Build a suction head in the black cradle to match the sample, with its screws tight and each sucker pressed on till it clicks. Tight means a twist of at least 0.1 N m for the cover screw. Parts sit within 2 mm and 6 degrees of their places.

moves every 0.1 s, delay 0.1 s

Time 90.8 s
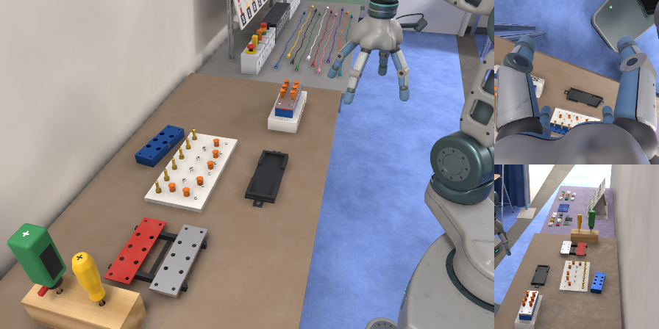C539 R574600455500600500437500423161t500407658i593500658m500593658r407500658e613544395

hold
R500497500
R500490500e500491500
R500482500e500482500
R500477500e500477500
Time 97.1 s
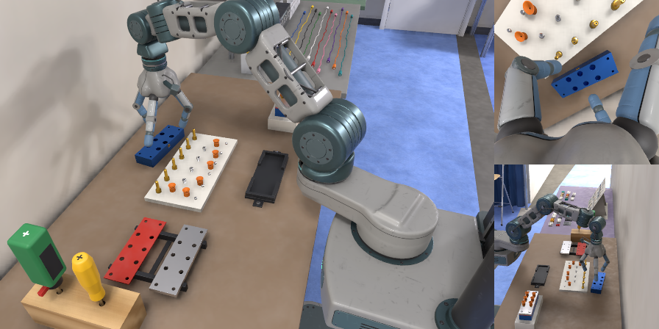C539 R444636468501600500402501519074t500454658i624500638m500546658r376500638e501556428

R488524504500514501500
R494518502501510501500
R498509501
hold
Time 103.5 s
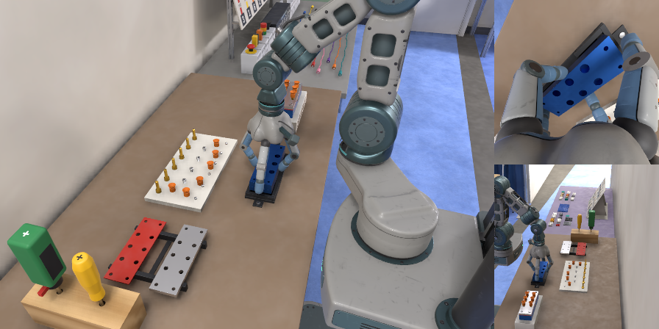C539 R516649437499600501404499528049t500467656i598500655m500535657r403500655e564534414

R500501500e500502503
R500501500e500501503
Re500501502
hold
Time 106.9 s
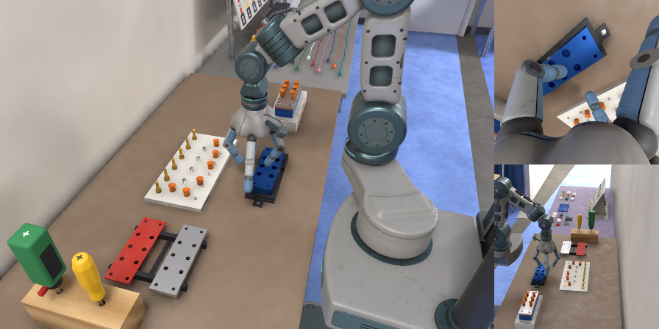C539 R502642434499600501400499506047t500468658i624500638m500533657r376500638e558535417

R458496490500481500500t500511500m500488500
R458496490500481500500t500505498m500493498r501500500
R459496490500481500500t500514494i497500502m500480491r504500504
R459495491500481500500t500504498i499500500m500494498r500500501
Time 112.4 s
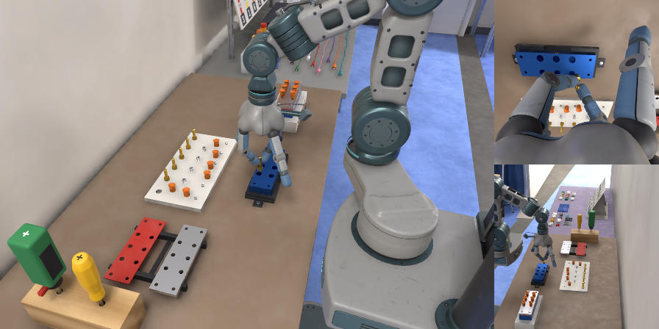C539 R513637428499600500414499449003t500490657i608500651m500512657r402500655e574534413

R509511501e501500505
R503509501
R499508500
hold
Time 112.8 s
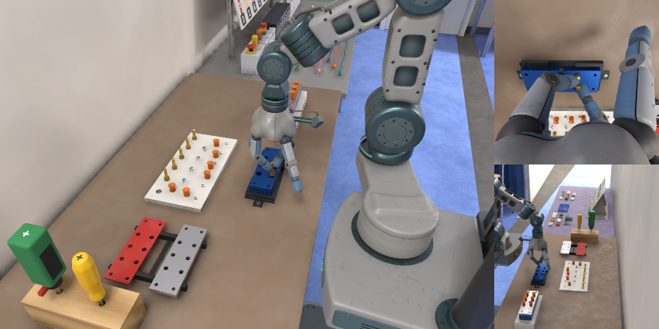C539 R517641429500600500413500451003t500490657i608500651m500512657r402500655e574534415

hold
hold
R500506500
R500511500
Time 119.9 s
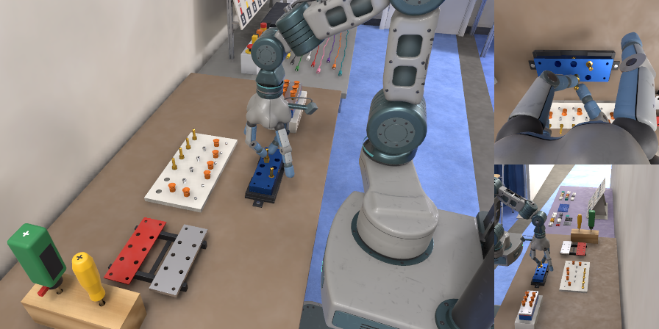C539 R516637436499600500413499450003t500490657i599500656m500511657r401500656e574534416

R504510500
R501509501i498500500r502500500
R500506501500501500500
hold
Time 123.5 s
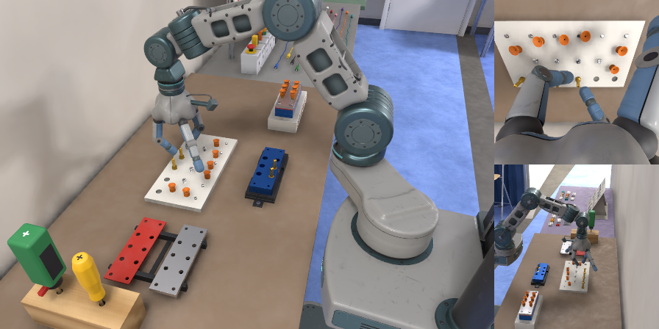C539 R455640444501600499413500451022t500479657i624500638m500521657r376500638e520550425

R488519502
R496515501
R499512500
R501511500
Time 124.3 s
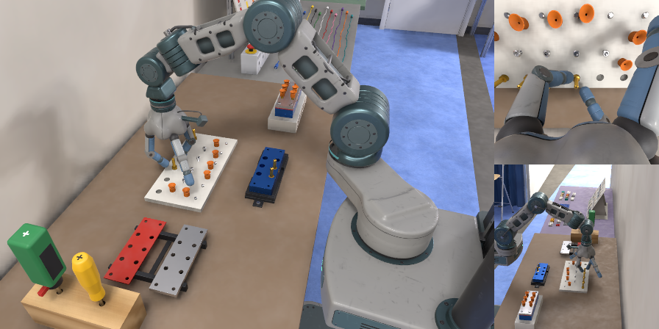C539 R452649444500600500413500451022t500479657i624500638m500521657r376500638e515554425

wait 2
Rt500504500m500496500
hold
Rt500504500m500496500
Rt500504500m500495500
Rt500504500m500495500
Rt500504500
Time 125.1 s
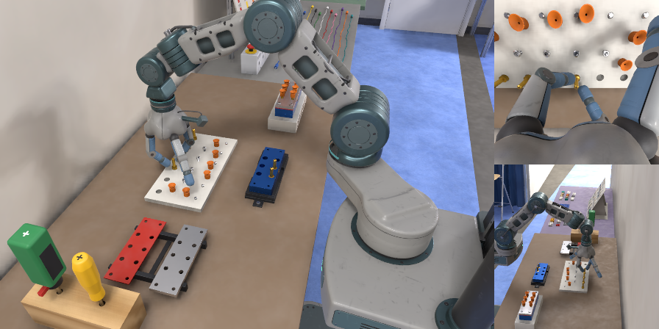C539 R452649444500600500413500451013t500484657i624500638m500516657r376500638e515554425

Rt500504500m500495500
Rt500504500m500495500
Rt500501500m500499500
Rt500504498i499500501m500494496r501500501
Rt500507495i496500503m500488492r505500504
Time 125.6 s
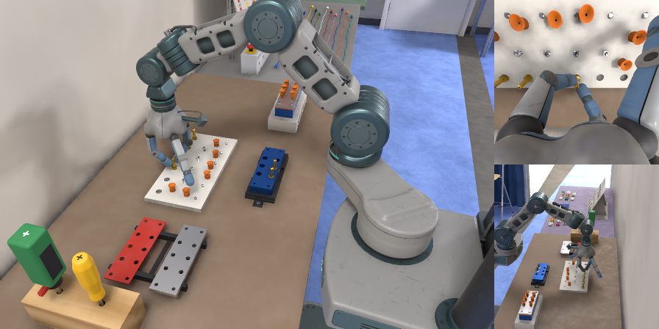C539 R452649444500600500413500451006t500488658i624500638m500512658r376500638e515554425

Rt500509494i493500505m500485490r507500506
R500498500i493500505m500486492r507500506
R500489500t500509495i493500505r507500505
R502480500t500509496i495500504r507500505
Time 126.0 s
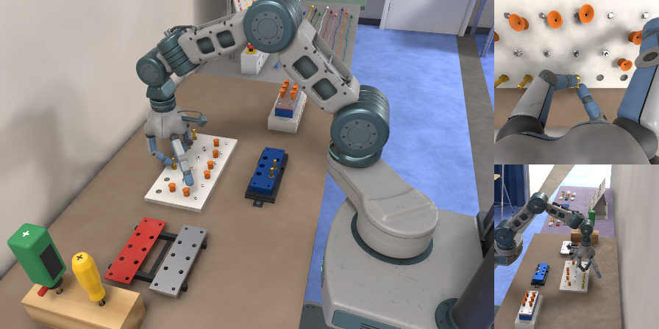C539 R452649444500600500413500451003t500489656i617500643m500511656r382500644e515553425

R514475500i495500504m500486493r507500505
R528476500i495500503r507500505
R542482500i494500504r507500505e540483499
R550489500i495500504r507500504
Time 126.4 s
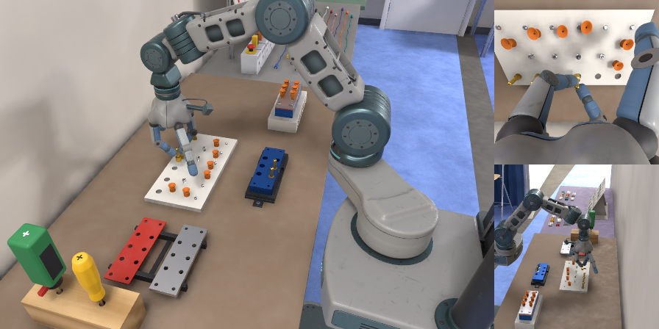C539 R458640444499600500413500451003t500489657i612500647m500511657r389500649e522548424

R553494501m500486492r506500504
R553496501i495500503
R553498500i493500504r504500502
R554498500i492500504r501500500
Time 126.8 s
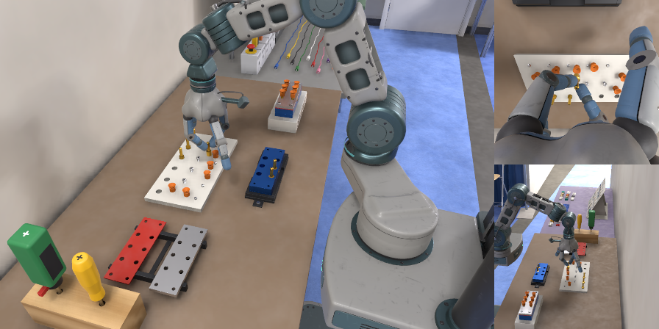C539 R482637445499600500413499451003t500489657i606500651m500511657r397500654e546539423

R553497500
R553497500i495500503r501500500
R552499501r503500501
R550501501r504500502
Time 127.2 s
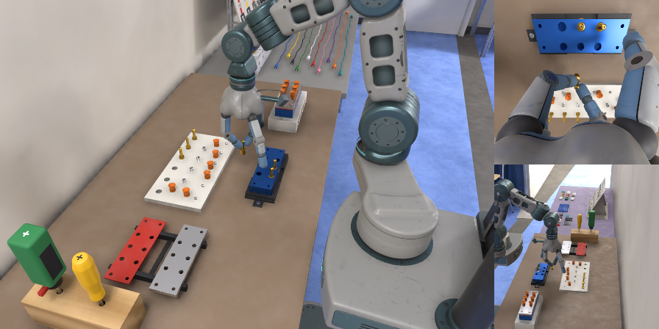C539 R502636445499600500413499451003t500489657i600500654m500511657r398500654e561536420

R541505500
R531510500
R518512500
R508511500
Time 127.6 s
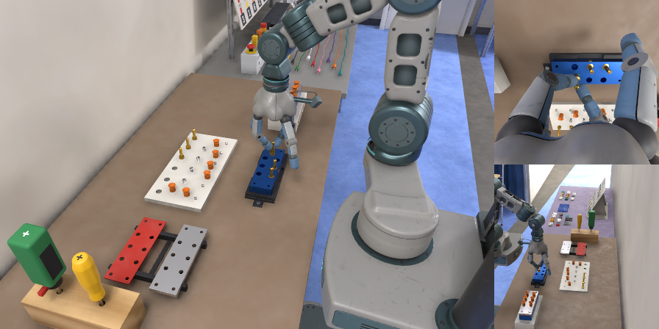C539 R521639445499600500413499451003t500489657i598500656m500511657r402500656e575534417

R502509500
R500507500
R500504500
hold
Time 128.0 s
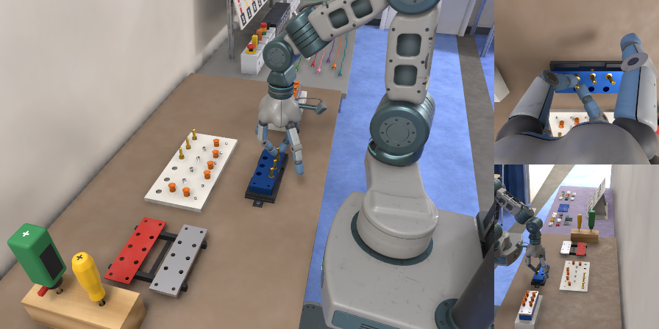C539 R522642445500600500413500451003t500489657i598500656m500511657r402500656e573535418

R500500500
hold
hold
R500506500
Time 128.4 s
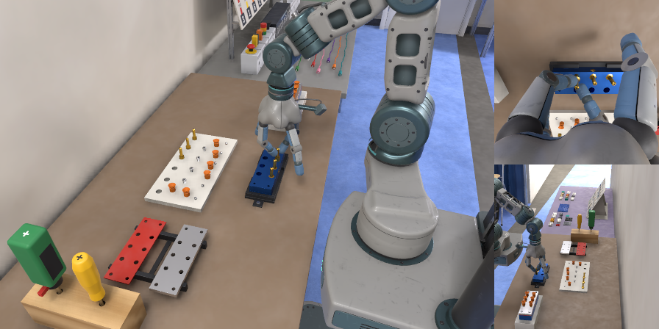C539 R522643445500600500413500451003t500489657i598500656m500511657r402500656e573535418

R500511500
R500508500
hold
R500500500
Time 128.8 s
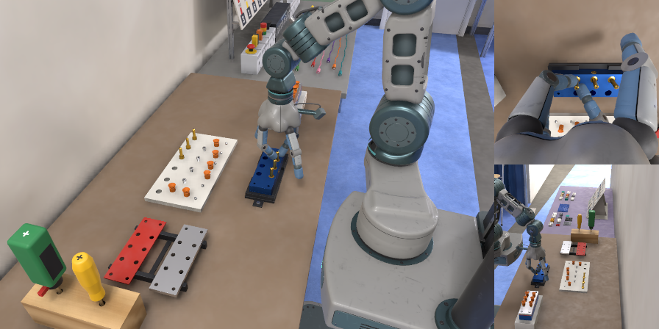C539 R522646445500600500413500451003t500489657i598500656m500511657r402500656e571535419

hold
hold
hold
Rt500507497m500489494r501500500
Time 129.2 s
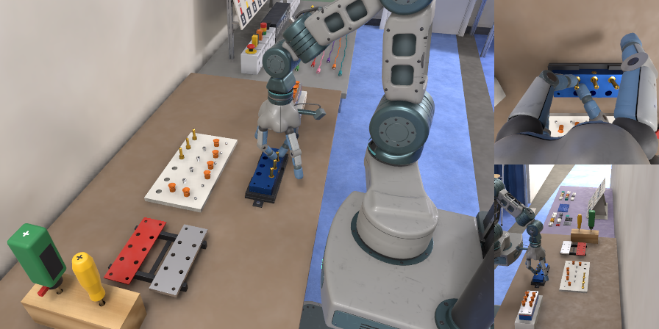C539 R522646445500600500413500451003t500489657i598500656m500511657r402500656e571535419

Rt500502499m500496498r501500500
Rt500499500m500501500r499500500
Rt500497500m500503500r499500500
Rt500495500m500505500
Rt500491500i513500493m500509500r488500493
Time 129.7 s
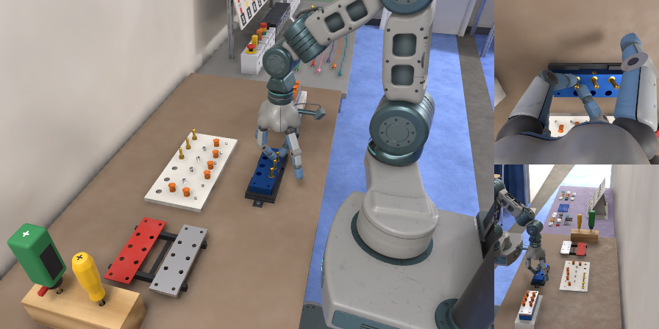C539 R522646445500600500413500451008t500487657i598500656m500513657r402500656e571535419

Rt500493500i517500490r485500491
Rt500496500i517500489m500505500r485500491
Ri514500490r486500490
Ri511500491r488500490
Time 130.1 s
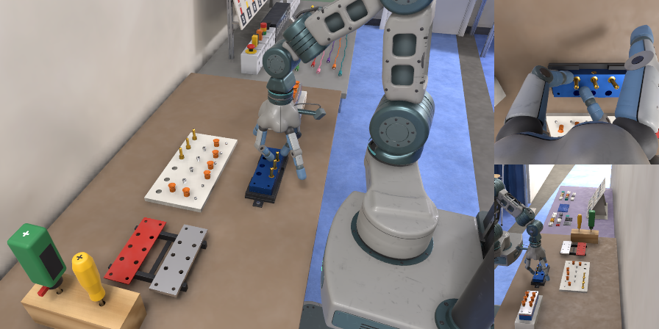C539 R522646445500600500413500451023t500479657i613500647m500521657r388500648e571535419

R500498500i508500493r491500492
R499486500i505500495r494500495
R494475501
R478475503i502500499
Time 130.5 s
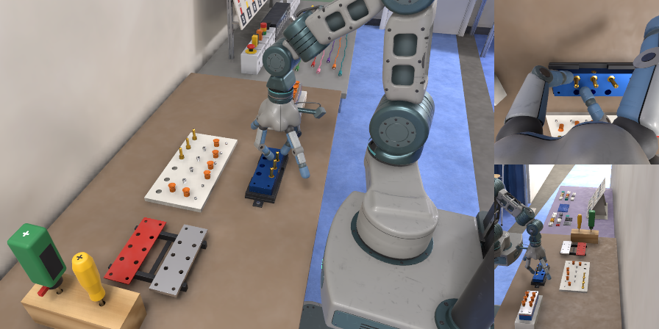C539 R521642445500600500413500451023t500479657i623500639m500521657r377500639e574534417

R461483506
R450493509
R448498509e457509515
R448501508e457512514
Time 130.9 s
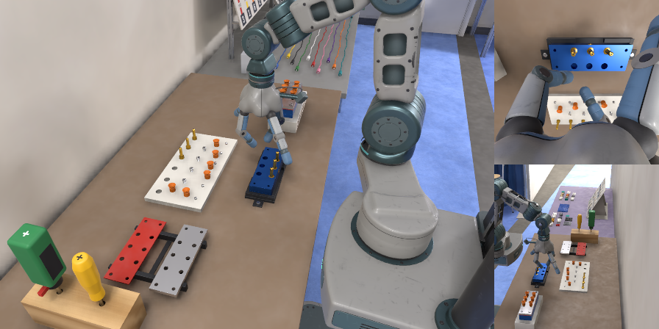C539 R508636447500600500413500451023t500479657i624500638m500521657r376500638e564535420

R448502508
R447502509
R448502509
R449502508
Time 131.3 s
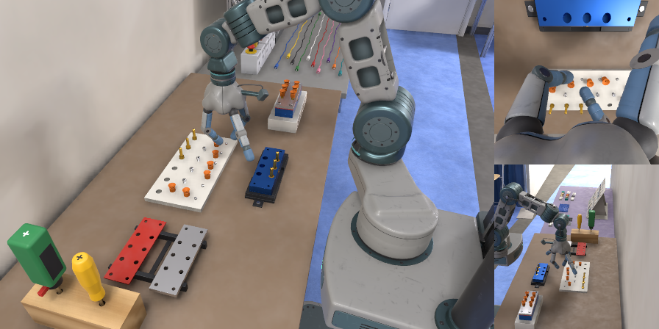C539 R485636451501600499413500451023t500479657i624500638m500521657r376500638e545541425

R449504508
R452508508
R458513507
R470518505
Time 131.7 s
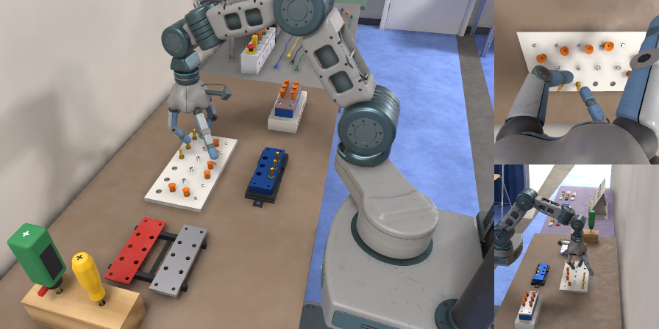C539 R464638454501600499413500451023t500479657i624500638m500521657r376500638e527548429

R483520503
R493517501
R498513501
R500511500
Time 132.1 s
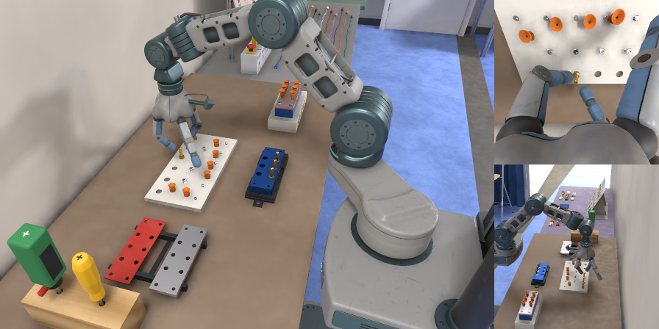C539 R456645456500600500413500451023t500479657i624500638m500521657r376500638e517554430

R501510500
R501506500
R500502500
hold
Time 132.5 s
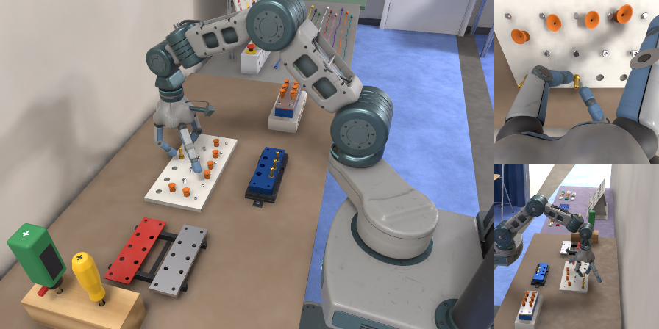C539 R455649456500600500413500451023t500479657i624500638m500521657r376500638e516555431

hold
Rt500504500m500495500
hold
Rt500504500
Rt500505500m500495500
Rm500495500
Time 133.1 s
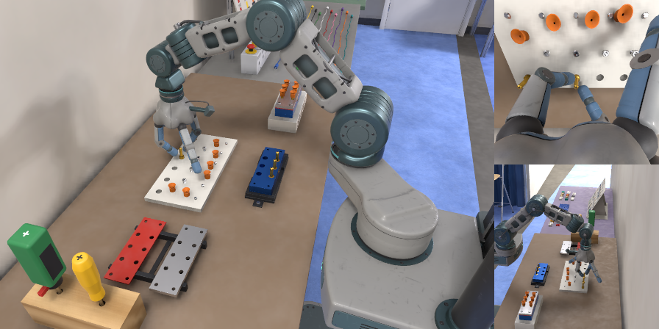C539 R455649456500600500413500451013t500484657i624500638m500516657r376500638e516555430

Rt500505500m500495500
Rt500505500m500495500
Rt500505500m500495500
Rt500502498m500496497
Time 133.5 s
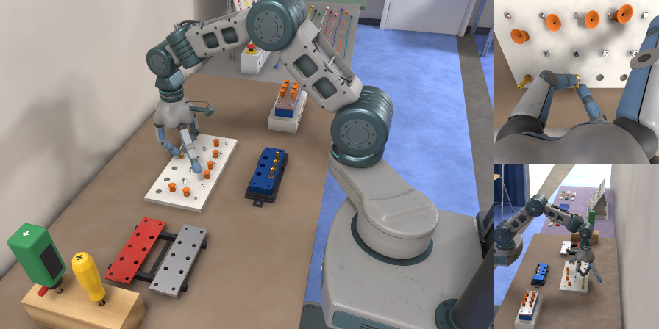C539 R455649456500600500413500451005t500488658i624500638m500512658r376500638e517555430

Rt500505496i497500503m500490493r503500502
Rt500509494i493500506m500484490r507500506
Ri493500506m500485491
R500494500i493500506m500486492r507500505
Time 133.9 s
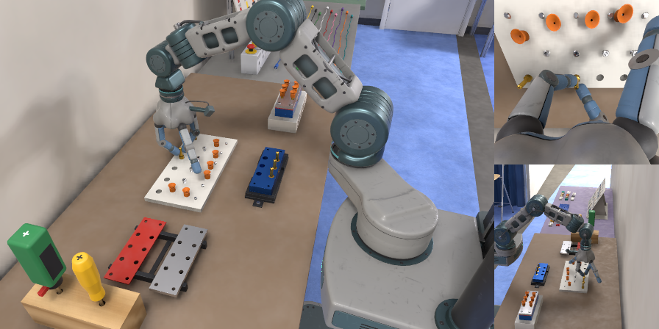C539 R455649456500600500413500451003t500489657i620500641m500511657r380500641e516555430

R500485500i493500505r507500505
R507477497i493500505r507500505
R519474491i493500505r507500505
R532478485i493500505r507500505e535481492
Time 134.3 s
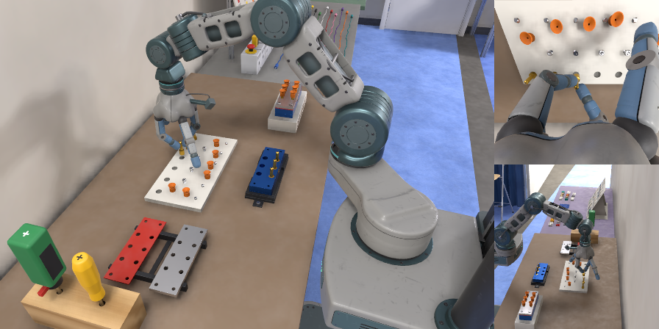C539 R457643455500600500413500451003t500489657i612500648m500511657r388500647e519552430

R542486480i493500505r507500504
R548492478i495500503r507500504
R549495477i499500500r507500504
R549496477i502500499r507500504
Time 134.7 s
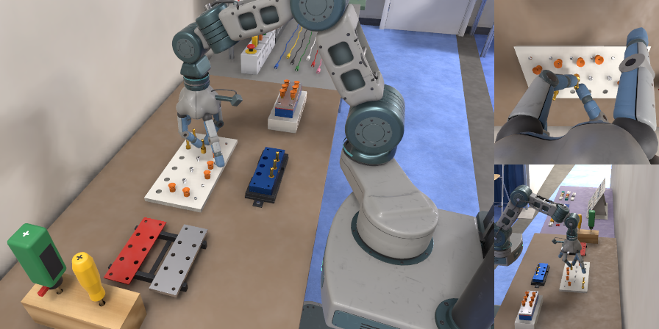C539 R478637445499600501413500451003t500489657i605500653m500511657r397500653e540541424

R549497477i499500500r506500503
R549498477i497500502
R548499477i499500501
R543502480i498500501
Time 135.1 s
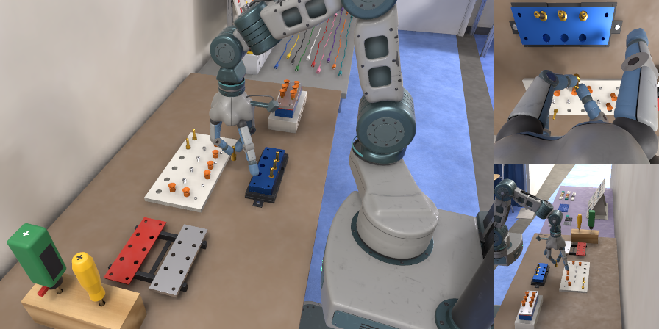C539 R498636436499600501413499451003t500489657i604500653m500511657r402500656e559536418

R535508484i500500499
R523511489i502500499
R512512494i499500500
R504510498i496500502
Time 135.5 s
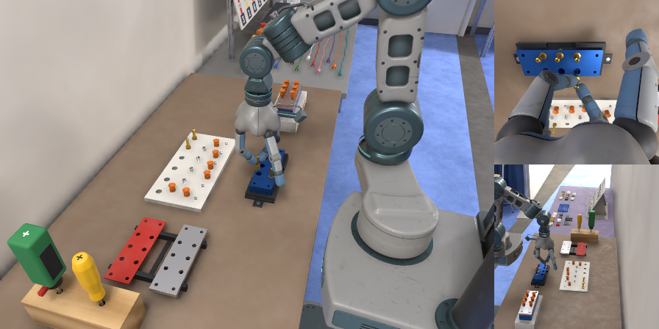C539 R509640431499600500413500451003t500489657i606500652m500511657r403500656e567534416

R501509500i499500501
R500506500i497500501
hold
Ri501500499
